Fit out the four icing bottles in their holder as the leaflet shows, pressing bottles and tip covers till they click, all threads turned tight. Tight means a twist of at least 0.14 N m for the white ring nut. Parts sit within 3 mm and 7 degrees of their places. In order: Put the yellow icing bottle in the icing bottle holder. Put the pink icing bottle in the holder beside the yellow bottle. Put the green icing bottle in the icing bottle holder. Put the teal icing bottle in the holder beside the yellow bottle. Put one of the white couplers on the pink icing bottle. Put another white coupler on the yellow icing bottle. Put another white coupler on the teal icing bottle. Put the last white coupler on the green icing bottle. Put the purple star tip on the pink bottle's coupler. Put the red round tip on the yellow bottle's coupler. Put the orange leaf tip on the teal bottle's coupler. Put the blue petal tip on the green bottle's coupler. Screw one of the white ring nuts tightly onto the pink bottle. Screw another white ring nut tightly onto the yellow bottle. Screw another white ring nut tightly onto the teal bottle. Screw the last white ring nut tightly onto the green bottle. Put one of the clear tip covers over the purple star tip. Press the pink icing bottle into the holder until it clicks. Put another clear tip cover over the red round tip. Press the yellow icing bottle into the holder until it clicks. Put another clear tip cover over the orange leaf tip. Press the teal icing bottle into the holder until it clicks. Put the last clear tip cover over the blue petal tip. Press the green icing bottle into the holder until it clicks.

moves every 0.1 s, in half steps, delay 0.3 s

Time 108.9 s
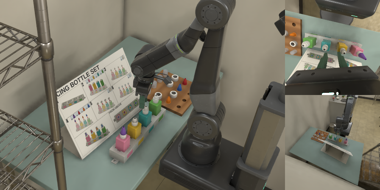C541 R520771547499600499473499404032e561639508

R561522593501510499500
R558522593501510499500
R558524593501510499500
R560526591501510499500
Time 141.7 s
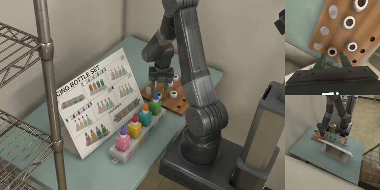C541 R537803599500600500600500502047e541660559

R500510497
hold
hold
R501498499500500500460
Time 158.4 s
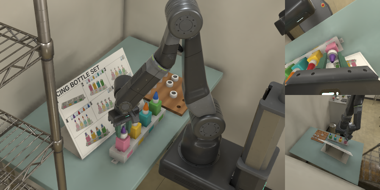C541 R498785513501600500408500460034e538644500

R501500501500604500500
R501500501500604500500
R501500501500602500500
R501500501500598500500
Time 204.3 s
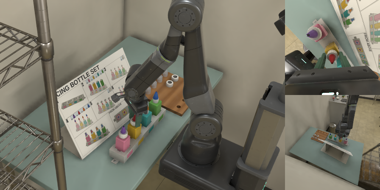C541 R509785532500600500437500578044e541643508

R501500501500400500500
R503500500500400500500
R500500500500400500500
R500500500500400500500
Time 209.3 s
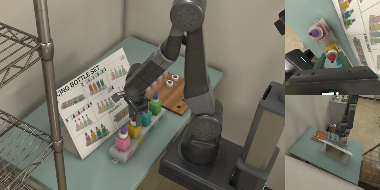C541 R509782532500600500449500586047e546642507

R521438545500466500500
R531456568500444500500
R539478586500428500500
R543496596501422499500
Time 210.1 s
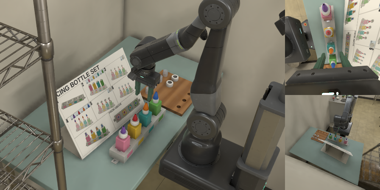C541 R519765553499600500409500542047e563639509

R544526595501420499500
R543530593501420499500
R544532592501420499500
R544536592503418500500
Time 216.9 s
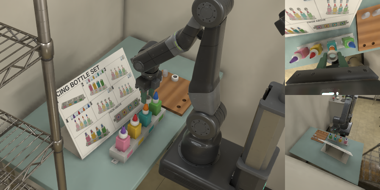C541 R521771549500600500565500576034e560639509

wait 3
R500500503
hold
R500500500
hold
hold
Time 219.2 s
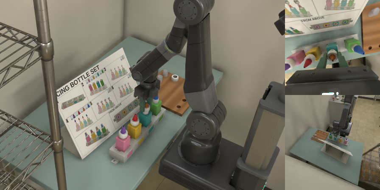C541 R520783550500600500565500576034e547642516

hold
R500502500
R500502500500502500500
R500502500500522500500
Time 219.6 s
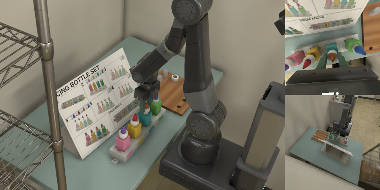C541 R520784550500600500566500576034e546643517

R500502500500546500500
R501502501500572500500
R501502501500594500500
R501502501500604500500
R500502500500604500500
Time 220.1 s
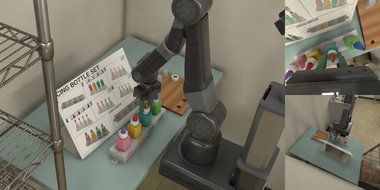C541 R520784550500600500586500552034e546643517

R500502500500606500500
R500502500500606500500
R500502500500606500500
R500502500500606500500
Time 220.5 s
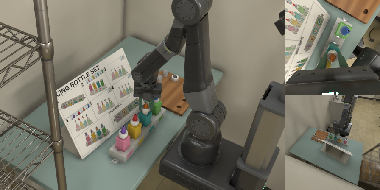C541 R520784550500600500597500477034e546643517

R500502500500606500500
R500502500500606500500
R500502500500606500500
R500502500500606500500
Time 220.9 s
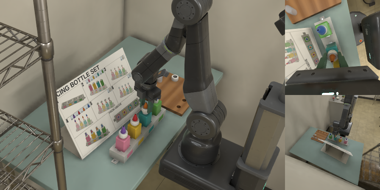C541 R521784550500600500553500415034e546643517

R500502500500606500500
R500502500500606500500
R500502500500606500500
R500502500500606500500
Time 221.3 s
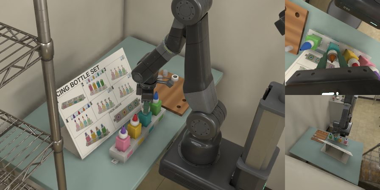C541 R521784550500600500478500403034e546643517

R500502500500604500500
R500502500500604500500
R500502500500606500500
R500502500500606500500
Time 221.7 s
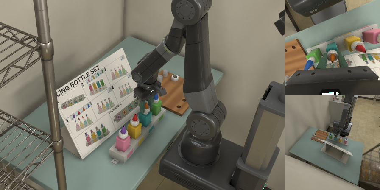C541 R520784550500600500416500446034e546643517

R500502500500606500500
R500502500500606500500
R500502500500606500500
R500502500500606500500
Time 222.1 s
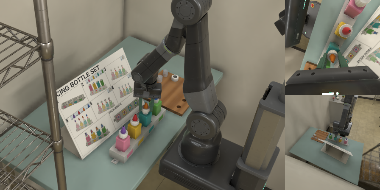C541 R520784549500600500402500521034e546643517

R500502500500606500500
R500502500500606500500
R501502501500606500500
R501502501500602500500
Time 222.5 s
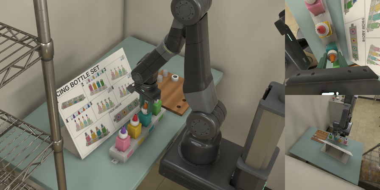C541 R520784550500600500446500584034e546643517

R500502500500584500500
R500502500500562500510
R500502500500534500500
hold
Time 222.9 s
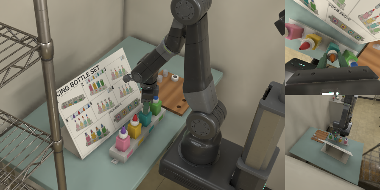C541 R520784550500600500514500599034e545643517

hold
R501500499500496500500
R501500499500478500500
R500500500500456500500
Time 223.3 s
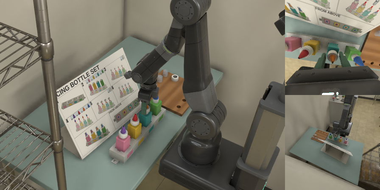C541 R520785550500600500529500596044e545643518

R500498500500430500500
R501498499500410500500
R501498499500400500500
R500500500500396500500
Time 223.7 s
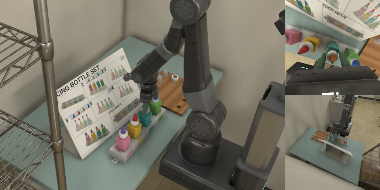C541 R520785550500600500497500600044e545643518

R500500500500396500500
R500500500500398500500
R501498499500398500500
R503498500500398500500
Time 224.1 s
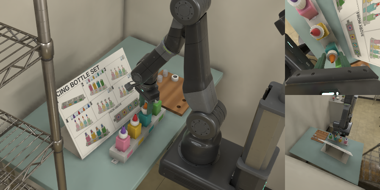C541 R520785550500600500429500571044e545643517

R503500500500398500500
R500500500500398500500
R500500500500396500500
R501498499500396500500
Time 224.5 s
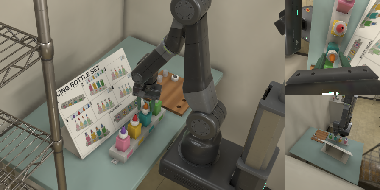C541 R520784550500600500400500502044e545643517

R501498499500398500500
R501500499500398500500
R500500500500398500500
R500500500500398500500
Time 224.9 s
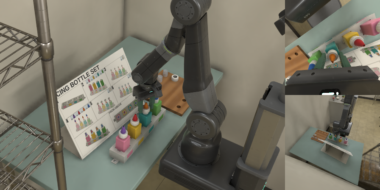C541 R520784550500600500427500432044e546643517

R500498500500398500500
R501498499500396500500
R501500499500396500500
R501500499500398500500
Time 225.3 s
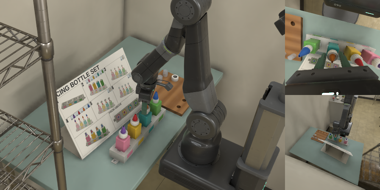C541 R520784550500600500494500400044e545643517

R500500500500398500500
R500498500500398500500
R500498500501398501500
R500500500501396501500
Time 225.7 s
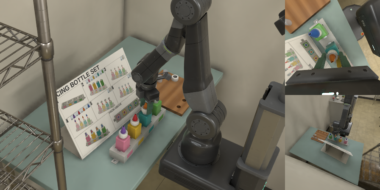C541 R520784550500600500566500424044e545643517

R501500499500396500500
R501500499500398500500
R501498499500398500500
R501498499500402500500
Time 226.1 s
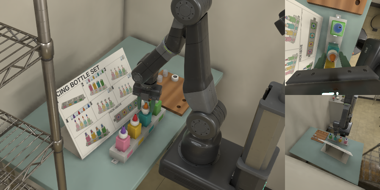C541 R520784550500600500600500492044e546643517

R500498500500418500500
R500500500500440500460
R500500500500468500460
R500500500500490500460
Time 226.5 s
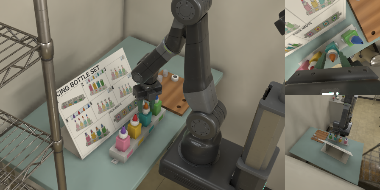C541 R520784550500600500582500558044e546643517

R500500500501500501465
hold
hold
R500500500500522500500
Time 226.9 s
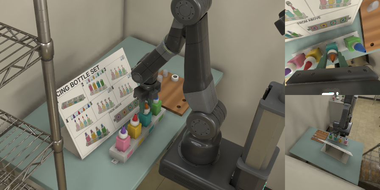C541 R520784550500600500572500569034e546643517

R500500500500546500500
R500500500500572500500
R500500500500592500500
R500500500500602500500
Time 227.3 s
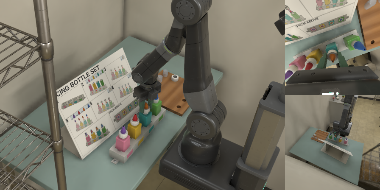C541 R520784550500600500583500556034e546643517

R500500500500602500500
R500500500500602500500
R500500500500602500500
R501500499500604500500
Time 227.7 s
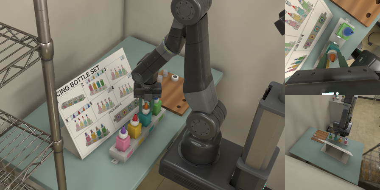C541 R520784550500600500599500487034e546643517

R501500499500604500500
R501500499500602500500
R501500499500602500500
R501500499500602500500
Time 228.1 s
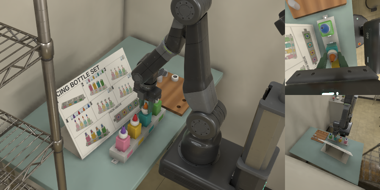C541 R520784550500600500562500422034e546643517

R501500499500604500500
R501500499500604500500
R501500499500602500500
R501500499500602500500
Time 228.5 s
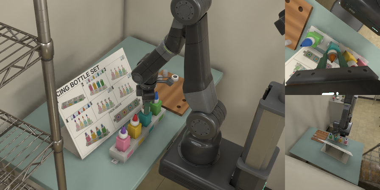C541 R520784550500600500491500400034e545643517

R501500499500604500500
R501500499500604500500
R501500499500602500500
R501500499500602500500
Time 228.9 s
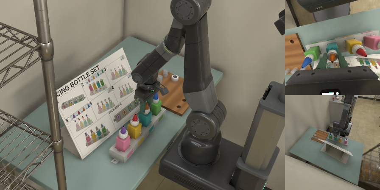C541 R520784550500600500424500435034e545643517

R501500499500602500500
R501500499500602500500
R501500499500604500500
R501500499500604500500
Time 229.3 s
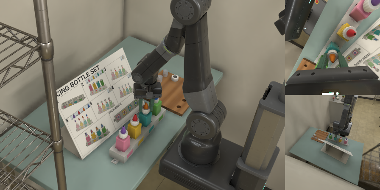C541 R520785550500600500400500505034e545643517

R501500499500602500500
R501500499500602500500
R501500499500604500500
R500500500500604500500
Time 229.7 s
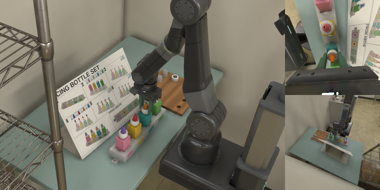C541 R520785550500600500432500573034e545643517

R500500500500598500500
R500500500500580500500
R500500500500558500510
R500500500500532500500
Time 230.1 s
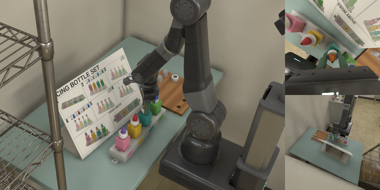C541 R520785550500600500501500600034e545643518

R500500500500512500500
hold
hold
hold
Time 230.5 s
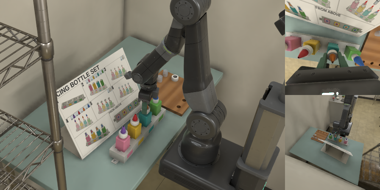C541 R520785550500600500529500596034e545643518

R501498499500496500500
R501498499500478500500
R501500499500456500500
R500500500500428500500
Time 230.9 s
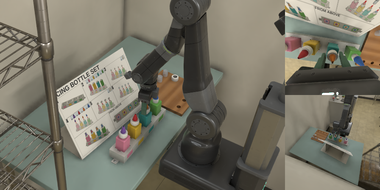C541 R520785550500600500528500596044e545643518

R500500500500408500500
R501500499500400500500
R501500499500398500500
R500498500500398500500
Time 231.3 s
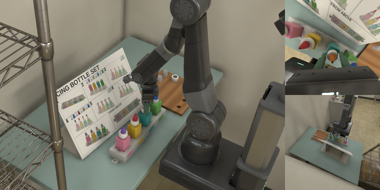C541 R520785550500600500479500598044e545643518

R500498500500398500500
R501500499500396500500
R501500499500396500500
R500500500500398500500
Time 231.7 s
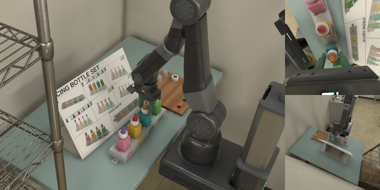C541 R520785550500600500417500556044e545643517

R500500500500398500500
R500500500500398500500
R501500499500398500500
R501498499500398500500
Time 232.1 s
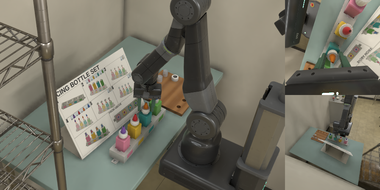C541 R520785550500600500402500483044e545643517

R500498500500396500500
R500500500500396500500
R501500499500398500500
R501500499500398500500
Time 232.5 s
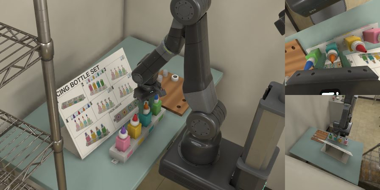C541 R520785550500600500441500419044e545643517

R500500500500398500500
R500500500501398499500
R500498500501396499500
R501498499500396500500
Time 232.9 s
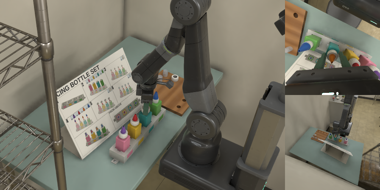C541 R520785550500600500514500401044e545643518

R503500500500398500500
R503500500500398500500
R500500500500398500500
R500500500500398500500
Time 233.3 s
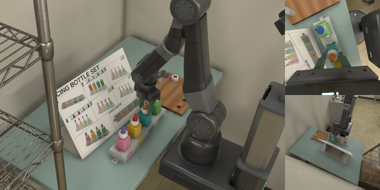C541 R520785550500600500579500438044e545643517

R500500500500398500500
R501498499500398500500
R501498499500400500500
R500500500500418500500
